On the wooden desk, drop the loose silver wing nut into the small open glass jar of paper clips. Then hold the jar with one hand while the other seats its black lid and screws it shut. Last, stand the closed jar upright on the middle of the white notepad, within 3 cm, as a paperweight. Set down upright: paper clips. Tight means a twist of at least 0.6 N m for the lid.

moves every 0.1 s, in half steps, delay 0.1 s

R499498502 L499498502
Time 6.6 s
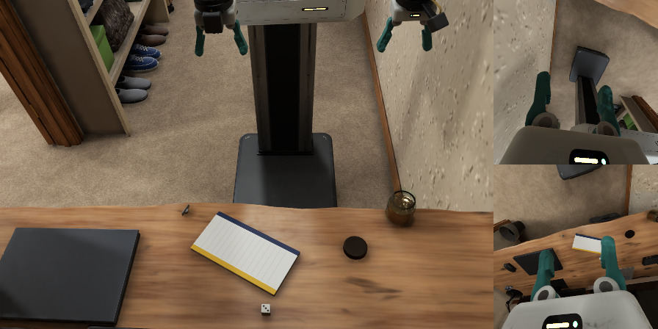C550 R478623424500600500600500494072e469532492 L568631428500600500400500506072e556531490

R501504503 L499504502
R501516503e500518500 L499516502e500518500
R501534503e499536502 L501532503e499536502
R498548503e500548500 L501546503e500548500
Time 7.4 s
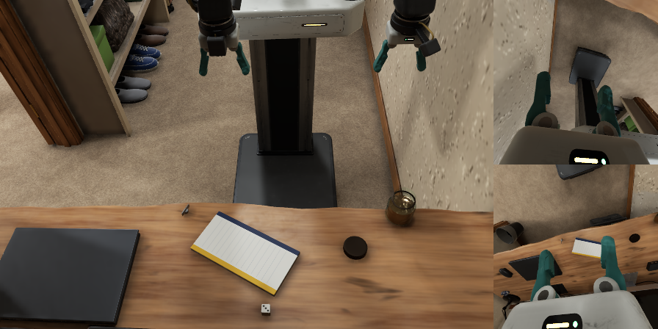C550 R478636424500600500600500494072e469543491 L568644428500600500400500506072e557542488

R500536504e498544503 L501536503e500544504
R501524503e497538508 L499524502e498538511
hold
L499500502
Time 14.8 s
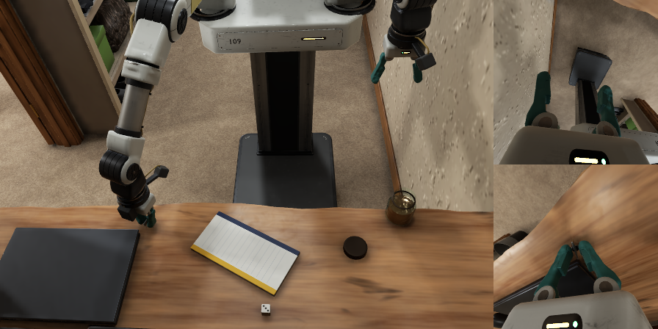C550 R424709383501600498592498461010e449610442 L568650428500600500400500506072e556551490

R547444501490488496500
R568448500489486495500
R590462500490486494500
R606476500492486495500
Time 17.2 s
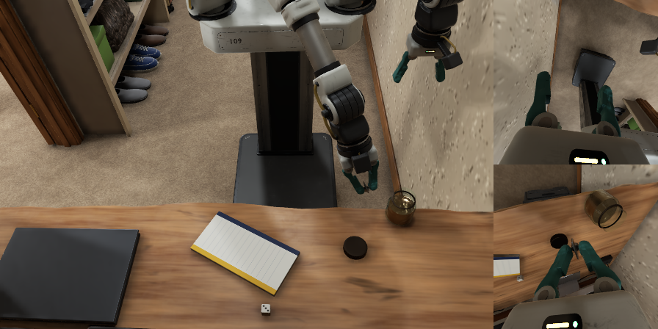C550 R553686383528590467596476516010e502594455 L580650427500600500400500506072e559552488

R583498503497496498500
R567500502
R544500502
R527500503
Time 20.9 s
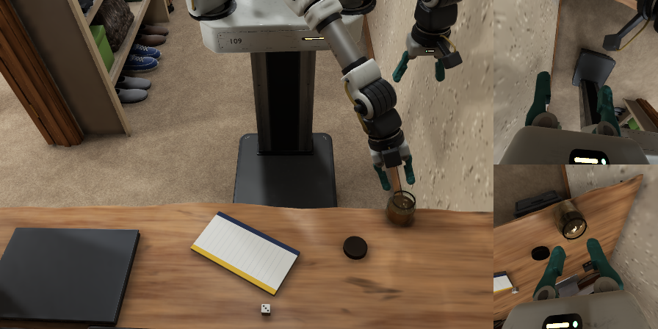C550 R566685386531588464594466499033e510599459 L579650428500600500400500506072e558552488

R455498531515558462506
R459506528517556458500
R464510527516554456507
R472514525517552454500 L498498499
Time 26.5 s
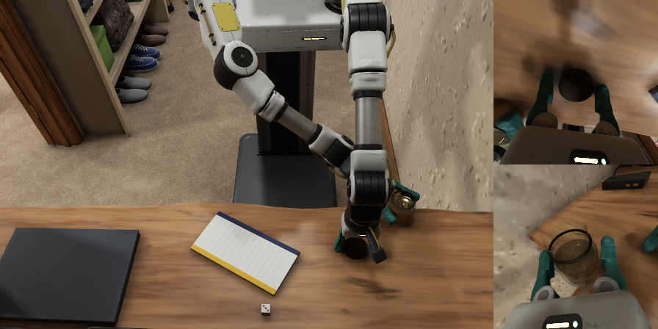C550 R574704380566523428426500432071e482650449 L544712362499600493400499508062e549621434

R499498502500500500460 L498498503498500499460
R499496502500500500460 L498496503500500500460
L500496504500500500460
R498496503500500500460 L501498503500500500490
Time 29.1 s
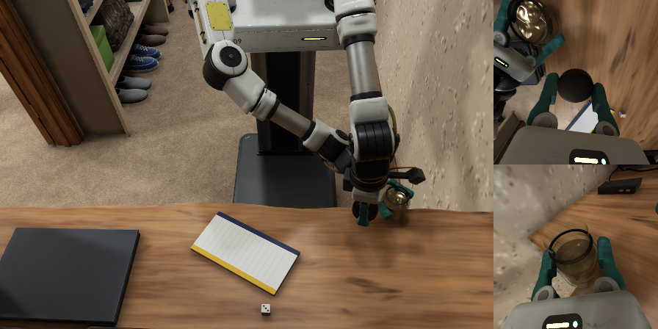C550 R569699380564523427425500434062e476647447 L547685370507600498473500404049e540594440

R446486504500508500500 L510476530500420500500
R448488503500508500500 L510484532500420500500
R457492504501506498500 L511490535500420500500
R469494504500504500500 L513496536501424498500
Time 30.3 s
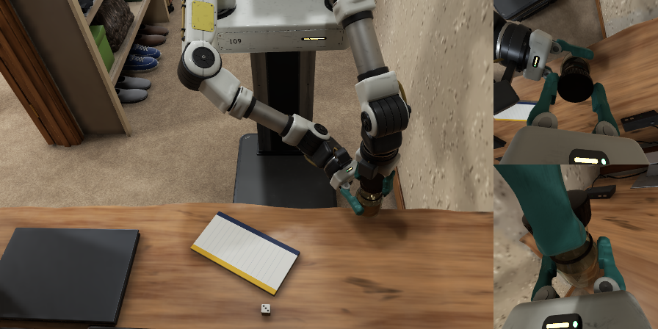C550 R555697381559522422420500439062e461645445 L553682384505600506575500434049e535586445

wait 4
L501498503
L502502501
L502506501498500499500
L501508503
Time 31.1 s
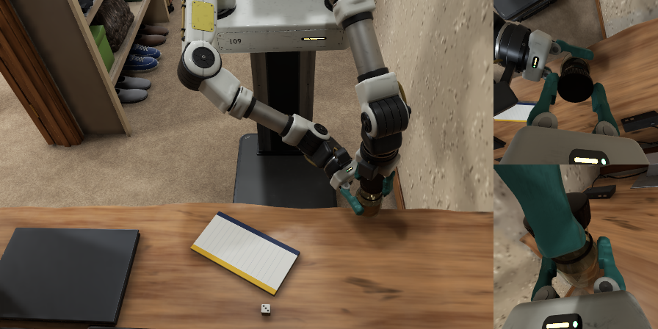C550 R555697381559522422420500439062e461645445 L553683384505600506575500434049e535586445

L498508503
L499510502
L499510502
L501510503
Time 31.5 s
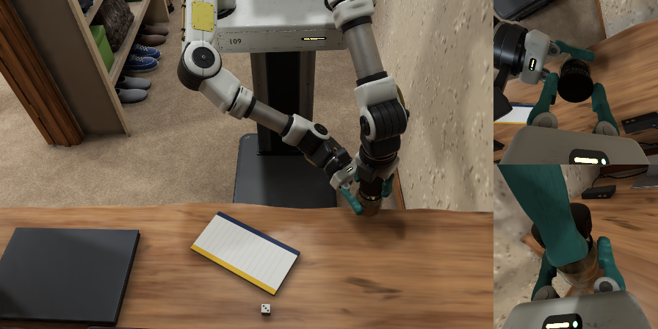C550 R555697381559522422420500439062e461645445 L553685384505600505575499434049e535587444

L499498502
L499492502
hold
hold
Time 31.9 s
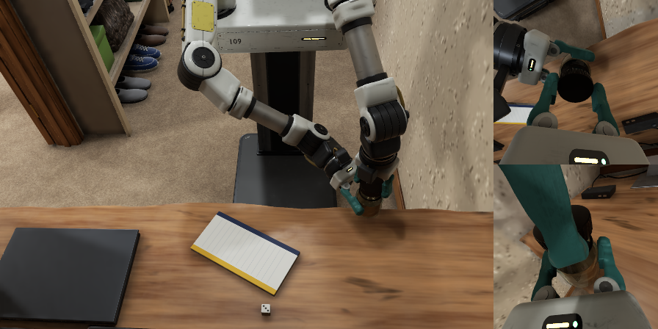C550 R555697381559522422420500439062e461645445 L553685384505600505575499434049e535587444

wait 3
L500498504
hold
L500500504
L499502502
L499506502
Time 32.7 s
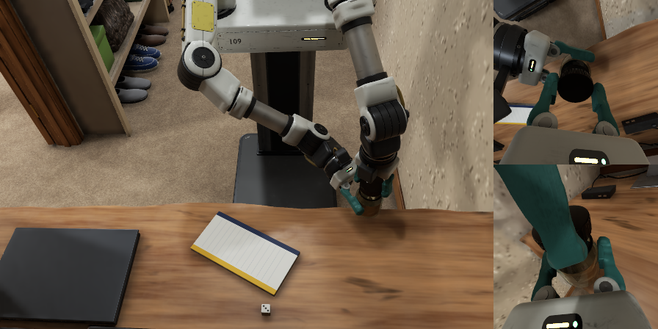C550 R555697381559522422420500439062e461645445 L553685385505600505575499434049e535587444

L499506502
L501506503
L501504503
L499504502
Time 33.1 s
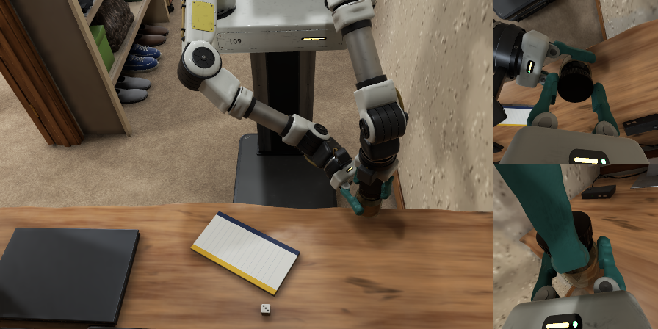C550 R555697381559522422420500439062e461645445 L553687384505600505575499434049e535588444

L499504502
L499506502
L499508502
R499496502 L501496503
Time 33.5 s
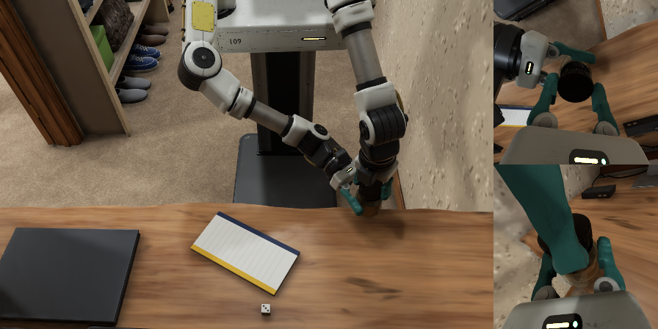C550 R555697381559522422420500439062e462645445 L553688384505600505575500434049e535589444

hold
hold
L499498502
hold
hold
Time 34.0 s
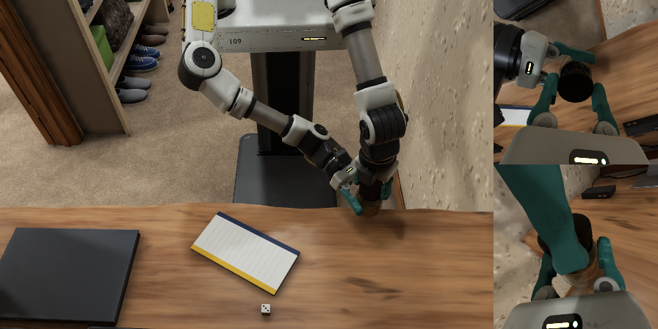C550 R555697381559522422420500439062e462645445 L553687384505600505575500434049e535588444

L501500503499500502500
L501502503496500502500
L501504503495500504500
L499504502494500506500
L498502503494500506500
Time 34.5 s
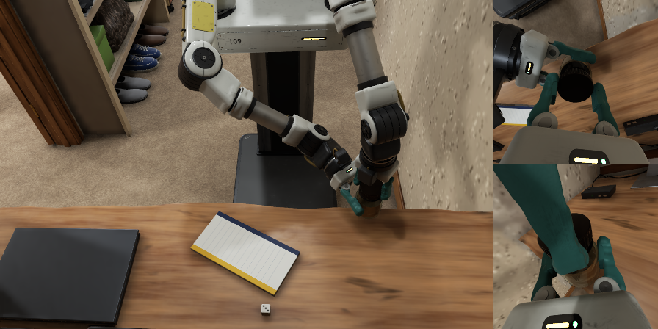C550 R555697381559522422421500439062e462645445 L553688384504600504575500434049e536588444

L498502503494500506500
hold
hold
hold
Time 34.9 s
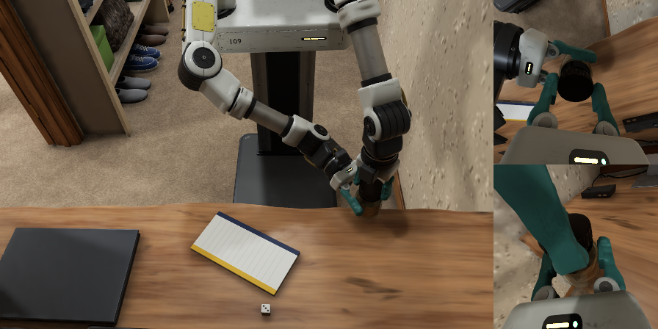C550 R555697381559522422421500439062e462645445 L553688384500600500575500434049e537586444

L501502503499508502500
L500502504499522502500
L500502504500546500500
L500502504500568500500
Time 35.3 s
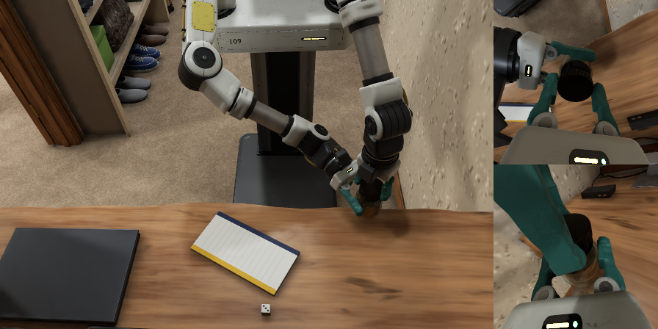C550 R555697381559522422420500439062e462645445 L553688384500600499568500427049e538586444

L498502503500588500500
L500502504500604500500
L500502504500612500500
L500502504500612500500
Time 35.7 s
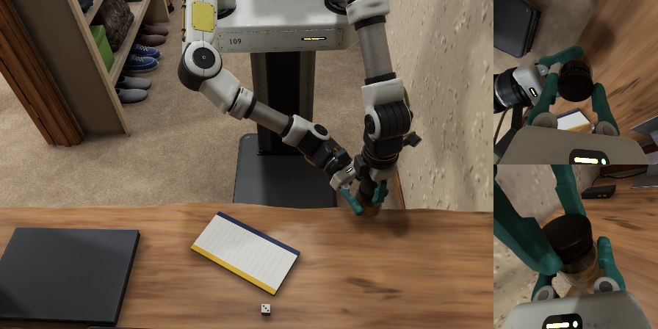C550 R555697381559522422420500439062e462645445 L553688384500600499512499401049e542584444

L498502503501612498500
L498502503501612498500
L500502504500612500500
L500502504500614500500
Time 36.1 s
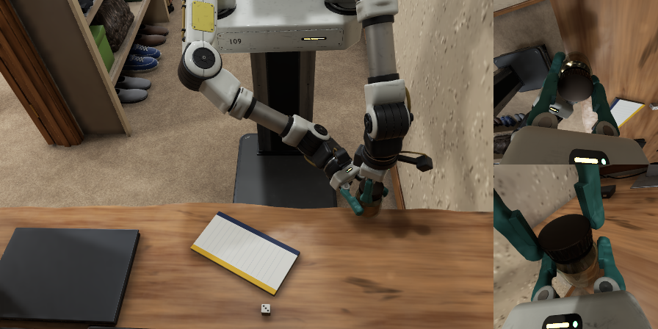C550 R555697381559522422420500439062e462645445 L553688384500600499439500420049e547583444

L500502504500612500500
L500502504500614500500
L500502504500614500500
L499502506501614498500
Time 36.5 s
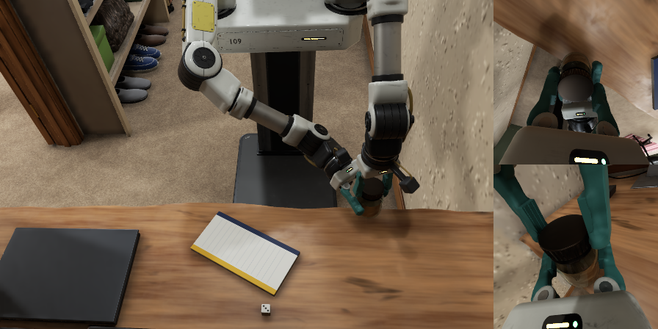C550 R556697381559522422420500439062e462645445 L553688384500600499401500485049e553583443

L499502506501614498500
L500504504503612499500
L501504506502614501500
L501502506500614500500
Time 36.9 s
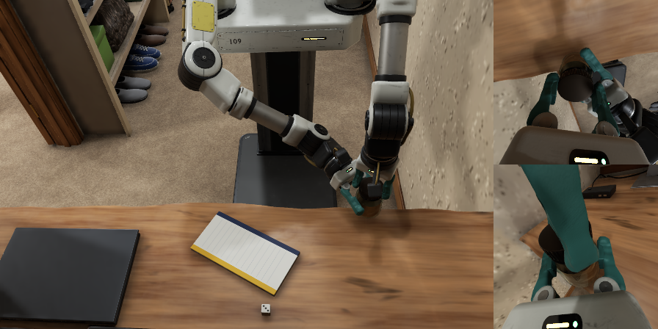C550 R556697381559522422420500439062e462645445 L553688384500600500419500559049e559584443

L501502506500612500500
L501502506501606498500
L500502504501598498500
L500502504500586500500
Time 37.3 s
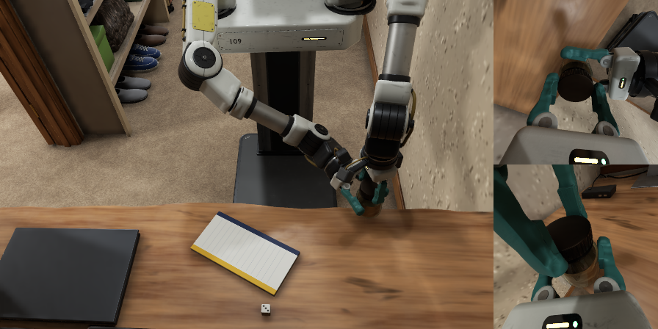C550 R556697381559522422421500439062e462645445 L553688384500600500482500598049e565585443

L501502506500574500500
L501502506500566500500
L502502504500556500500
L501502503500548500500
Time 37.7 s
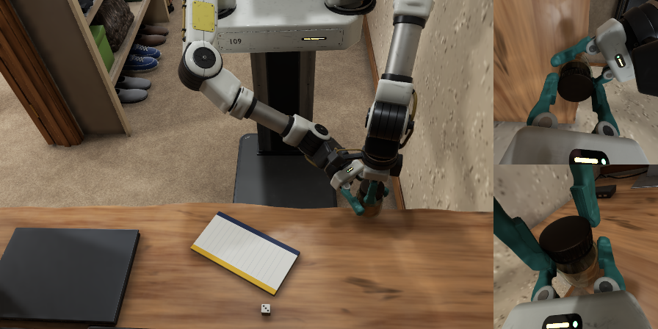C550 R556697381559522422420499440062e462645445 L553688384499600500531501595049e568586444

L501502503500542500500
L500502504498538499500
L501502506498532499500
L500502504501522498500
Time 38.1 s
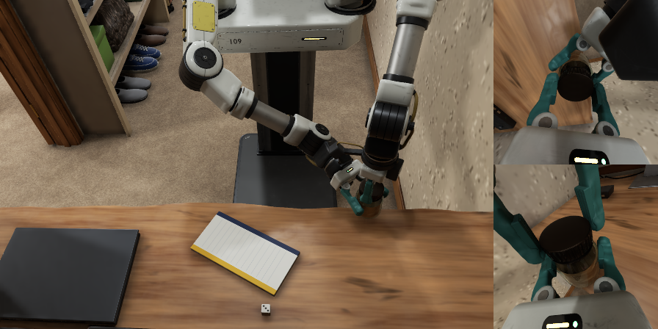C550 R555697381558522421419500441062e462645445 L553688384499600499553501585049e570587444

hold
L499502506501510498500
L499502506500510500500
hold
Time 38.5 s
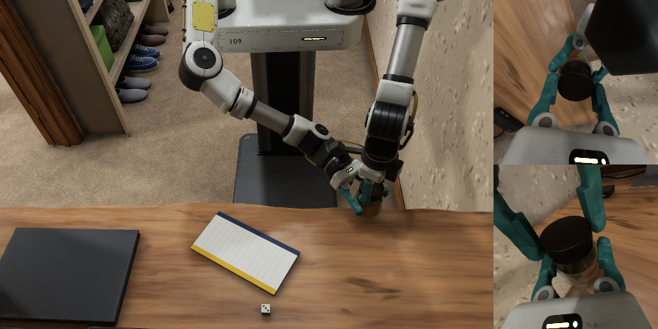C550 R555697381558522422420500440062e462645445 L553688384500600499559501580048e571587444

L500502504500506500500
hold
hold
L499500506501514498500
L499500506501522498500
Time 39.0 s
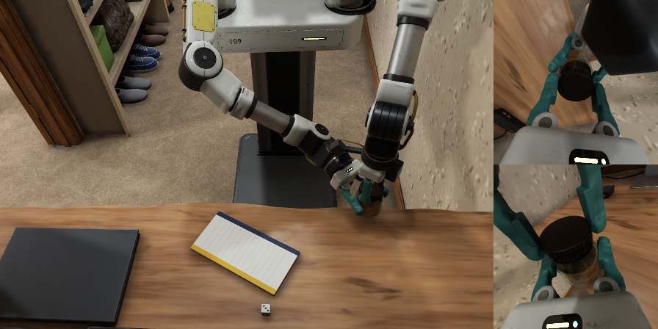C550 R555697381558522421420500441062e462645445 L553688384500600499561501580048e571587444

L499502506500526500500
L500502504502524501500
L500502504502518501500
L499502506501512498500
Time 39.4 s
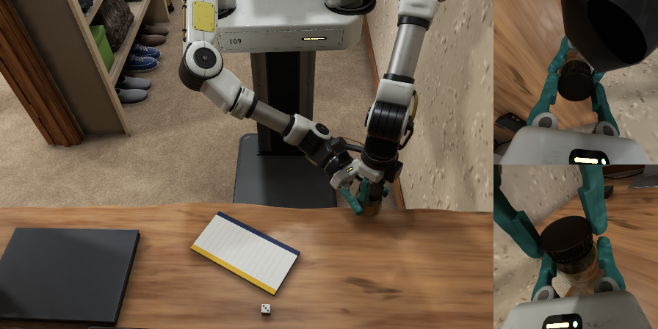C550 R555697381557522421419500441062e462645445 L553688384499600499569501572048e572587444

hold
L499500506
hold
L500502504500508500518
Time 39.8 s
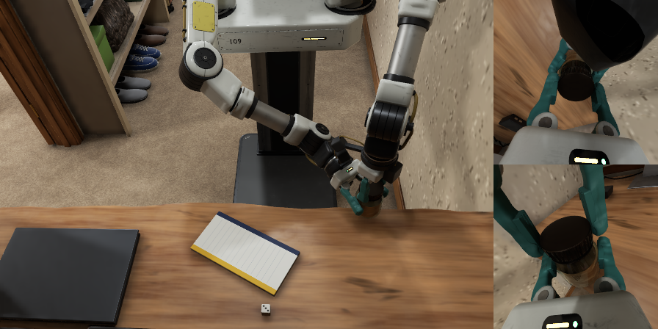C550 R555697381557522421419500442062e462645445 L553688384500600499571501571048e572587444

hold
hold
hold
L499500506
hold
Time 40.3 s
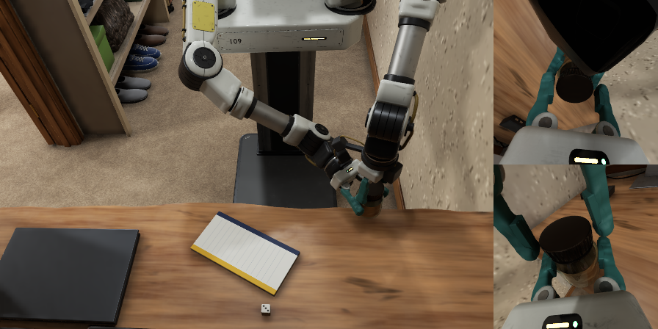C550 R555697381559522422420500440062e462645445 L553689384500600499572501569066e572588444

L499492502
L499486502
L501476506
L505466510
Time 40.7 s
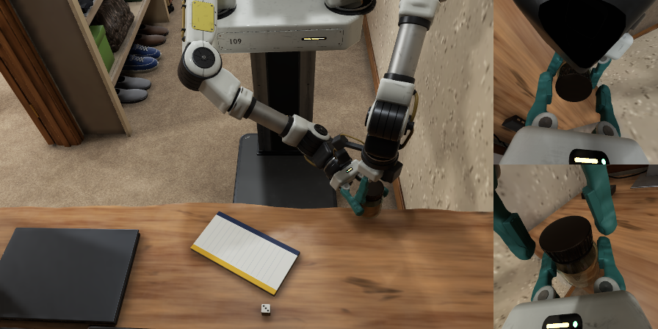C550 R555697381559522422420500439062e462645445 L553688384500600499573501568066e572587444

R494496501 L514458518
R487496499500502500500 L525456532
R469496493500506500500 L538458545
R449496487500510500500 L548466559
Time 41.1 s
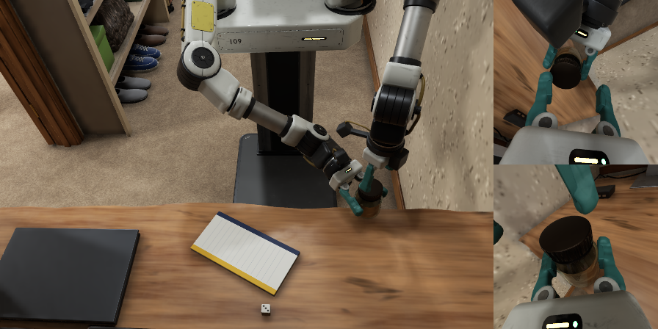C550 R554697381559522422420500440062e461645445 L556681388500600499573501568066e574580449

R426496479500516500500 L552474561
R411496472500518500500 L547478558
R401496469500520500500 L538484545503500499500
R395496467500522500500 L526488533
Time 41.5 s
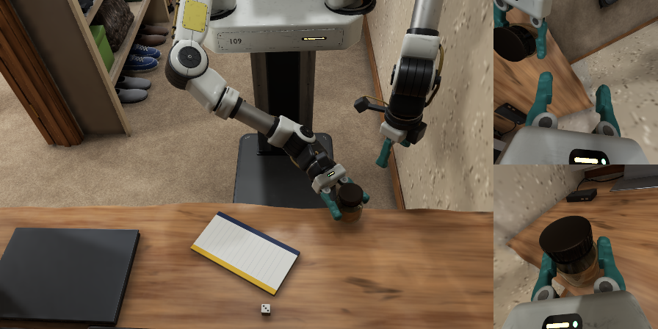C550 R541697377551523417415500447062e453644445 L566675399500600498573501568066e579572458

R395498467500522500500 L513494520
R397496468498522499500 L505496510
R397496468498522499500
R396496470500522500500
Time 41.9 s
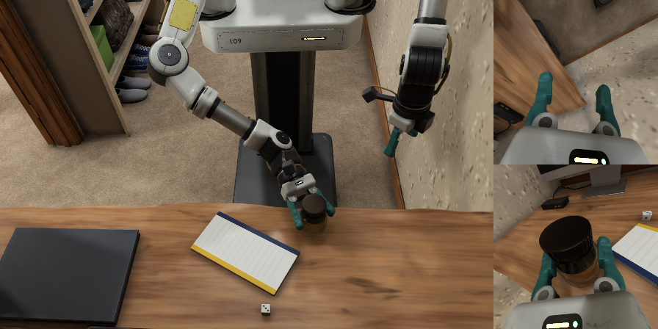C550 R520697370538522410408500461062e442643448 L570674403500600500573500568066e580569462

R400498471500520500500
R407500472500520500500
R414502475500518500500
R422506477500514500500
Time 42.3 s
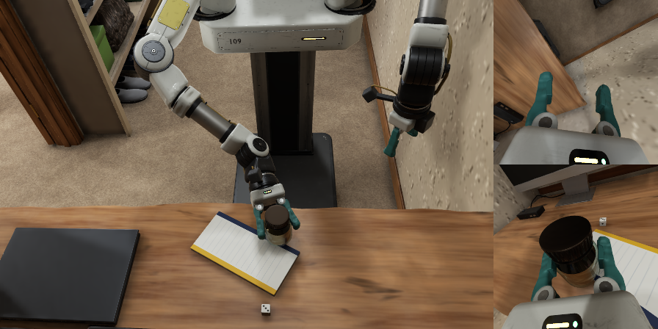C550 R501697364526522406404501474062e434642451 L570674403500600500573500568066e580569462

R435508483499512502500 L499498502
R447508486499510502500
R461506490500508500500
R473504495
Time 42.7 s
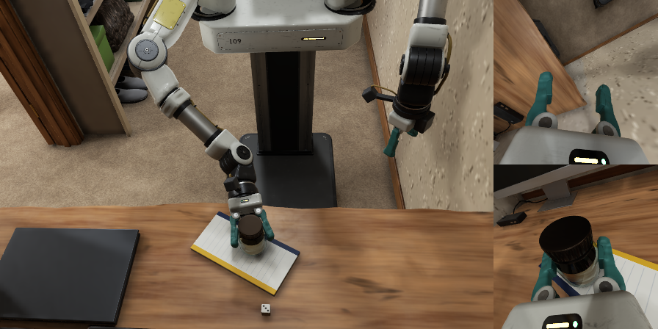C550 R487699360517522404402500482062e431642454 L569674403500600500573500568066e580569462

R485500498
hold
hold
hold
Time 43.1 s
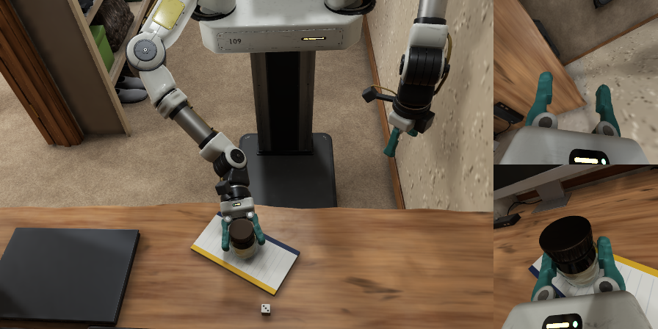C550 R483699358516522404401500484062e430643454 L569674403500600500573500568066e580569462

R501500503
R501504503
R499508502
R499510502
R501508503
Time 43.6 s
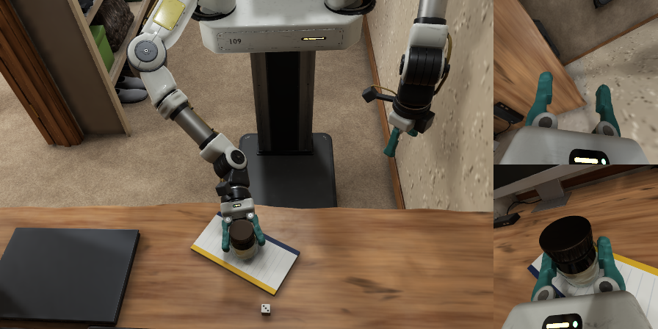C550 R483701358515522404401500484062e430644454 L570674403500600500573500568066e580569462

R501506503
R501496503
hold
hold
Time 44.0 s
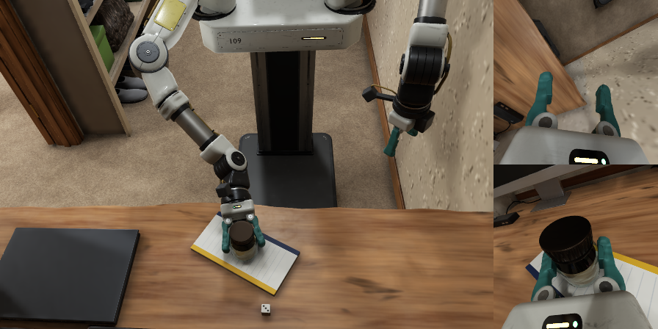C550 R483701358516522404401500484062e431644454 L570674403500600500573500568066e580569462

hold
hold
hold
R499498502500500500510
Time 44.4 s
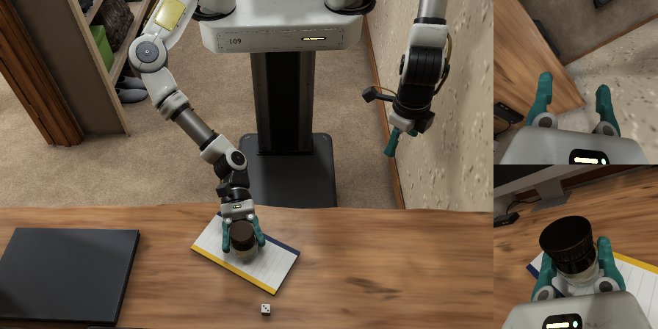C550 R484701358516522404401500484062e431644454 L570674403500600500573500568066e580569462

hold
hold
hold
hold
hold
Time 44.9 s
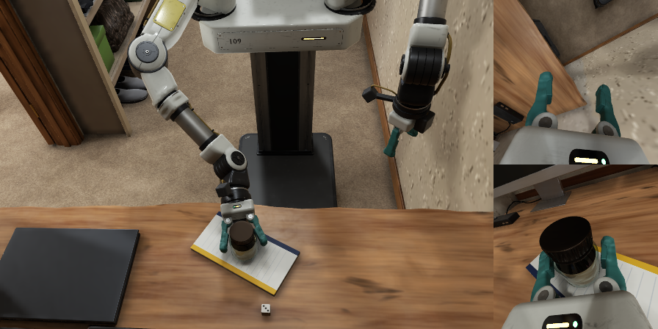C550 R483701358516522404401500484072e431644454 L570674403500600500573500568066e580569462

R500498504
R500496512
R496492521
R493484538
R490476550
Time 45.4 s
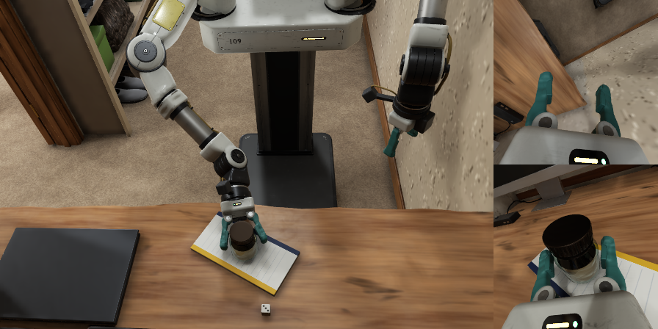C550 R483701360516523404401500484072e429643455 L570674403500600500573500568066e580569462

R489466562
R489458566
R489450571
R491448567
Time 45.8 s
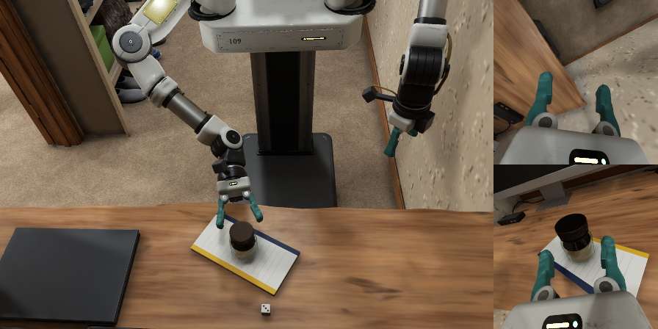C550 R481695372515523404401500484072e420639460 L569674403500600500573500568066e580569462

R493458552
R496472533
R498486515
hold
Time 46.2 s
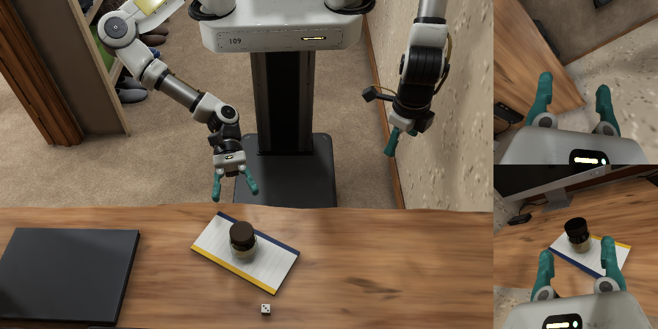C550 R480687383515523404401500484072e414633465 L569674403500600500573500568066e580570462

hold
hold
hold
hold
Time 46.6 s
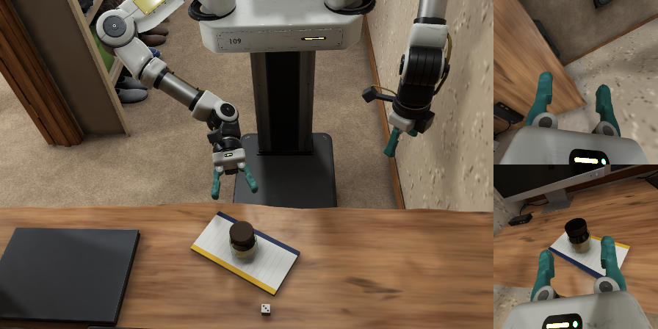C550 R480686383516523404401500484072e413633466 L569674403500600500573500568066e580570462

hold
hold
hold
hold
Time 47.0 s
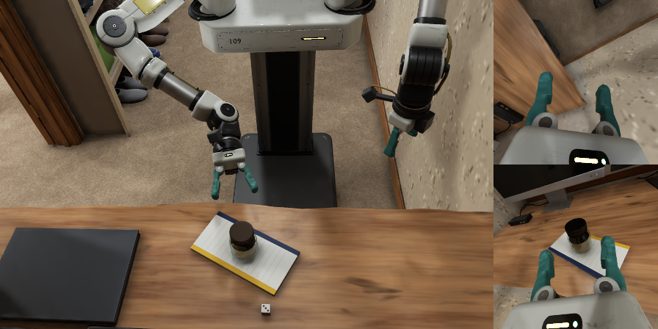C550 R480686383516523404401500484072e413633466 L569674403500600500573500568066e580569462

done
